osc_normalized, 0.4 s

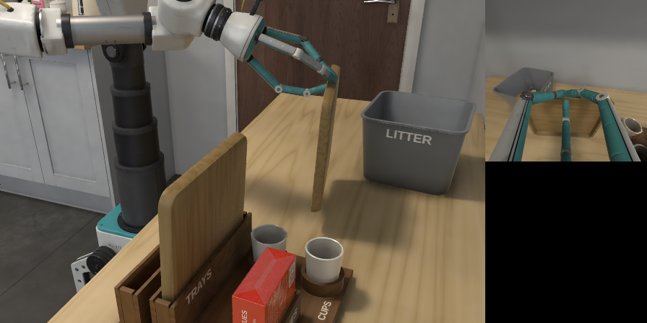R 680 -371 261, 90 15 -42, -6 -89 -45, 3, tips 0 -4 198, 3 3 199, -13 7 199. Base. Camera 834 -1175 497, -33 83 -44, 93 36 -1

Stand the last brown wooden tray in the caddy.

[-0.383, -0.118, 0.290, 0.012, -0.035, 0.005, 0.98, 0.000, 0.000, 0.000, 0.000, 0.000, 0.000, 0.000, 0.000, 0.000, 0.000, 0.000, 0.000]
